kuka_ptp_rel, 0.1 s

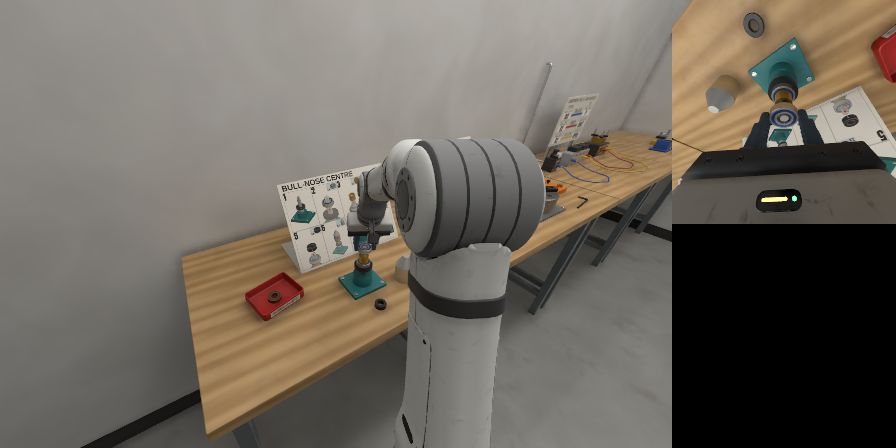R joints 11 13 105 0 44 0, 591 -99 150, 30 -5 -95, 18 98 0, 40. Torso joints 455. Camera 11 129 608, 82 -20 -53, -24 -97 0

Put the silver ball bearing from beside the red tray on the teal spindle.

PTP_REL {A1 0.00, A2 0.28, A3 0.48, A4 0.01, A5 -0.77, A6 0.00}
GRIP(30.7)
